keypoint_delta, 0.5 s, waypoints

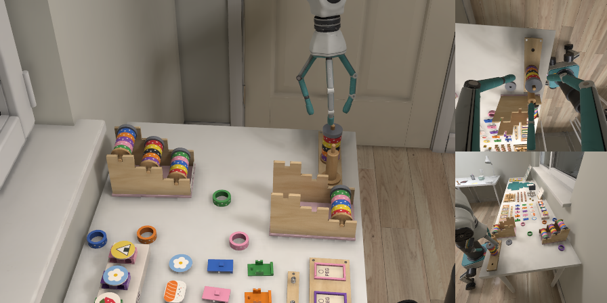R 220 973 1304, 5 96 -29, 83 -20 -51, 82, tips 0 -47 199, 41 23 199, -41 24 200. Base. Camera 1115, -1 64 77, 100 2 0

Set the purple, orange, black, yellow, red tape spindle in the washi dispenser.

R490526552567507461451425400t500499500i501500500m500500500 B500500500
